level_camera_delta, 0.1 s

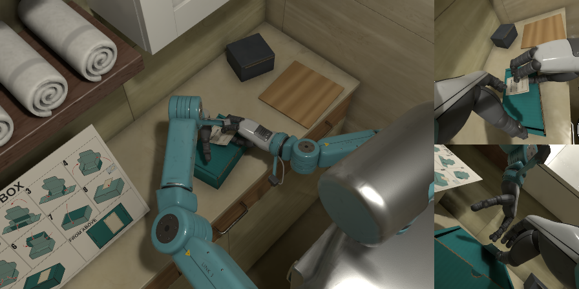R -7 1042 694, -60 68 42, -56 -73 39, 20, tips 15 29 125, 21 64 125, 4 65 125. L -68 1031 661, 13 96 -26, 4 -27 -96, 96, tips 16 9 124, 21 -102 125, 4 -103 125. Base. Camera 2010, -3 84 54, 100 4 0

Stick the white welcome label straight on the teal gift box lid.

R503515498498500496501t499500499i500500500m500500500 L511513511495509508500t500500500i501500500m500499500 B500500500
